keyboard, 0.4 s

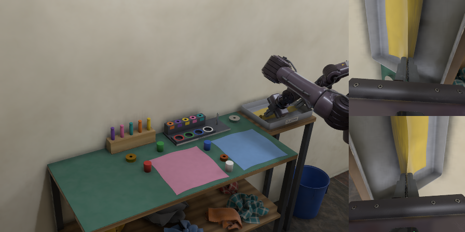R 681 990 1936, -31 79 53, -40 -62 68, 3. L 501 990 1827, -31 79 53, 40 62 -68, 2. Base. Camera 1038, 2 49 87, 100 -4 0

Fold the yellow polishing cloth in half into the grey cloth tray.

R> d3 f8 s5 x2 L> d3 f8 s5 x2
